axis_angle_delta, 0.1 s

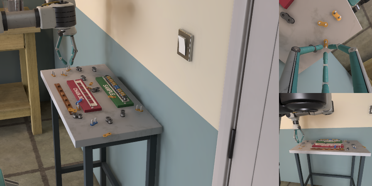R 532 116 42, 0 -1 -100, -31 95 -1, 19, tips 0 -16 199, 14 8 200, -14 8 200. Base. Camera 13 -1834 756, 39 83 -40, 91 -41 3

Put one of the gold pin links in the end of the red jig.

position: 0.0 0.1 -0.2; rotation: 1.00 0.07 0.03 0.4; gripper: 1.9; thumb: 0.0 0.0 0.0; index: -0.1 -0.1 0.0; middle: 0.1 -0.1 0.0
